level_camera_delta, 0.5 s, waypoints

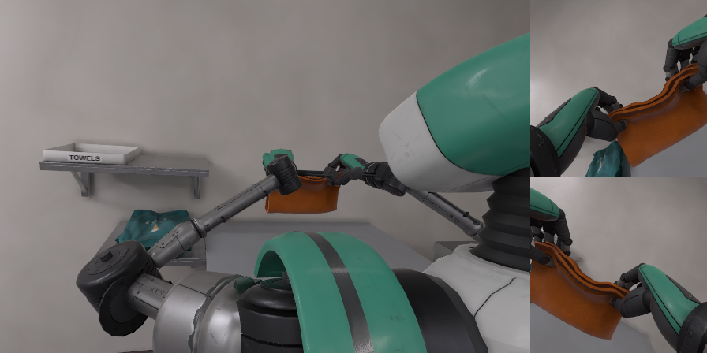R 205 148 821, -36 66 66, -22 -75 63, 6, tips 18 37 124, 24 58 126, 5 59 126, -13 52 122, -28 53 109. L 63 147 783, 4 64 76, 7 76 -64, 5, tips 18 -39 123, 24 -59 126, 4 -60 126, -13 -53 122, -27 -54 109. Base. Camera 1354, 2 19 98, 100 -9 0

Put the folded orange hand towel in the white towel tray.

R499382502499500500494t501531485i496481492m500489495r501499500l500500500 L499381503499500500495t500472486i496520492m500510496r500500499l500500500 B500500500
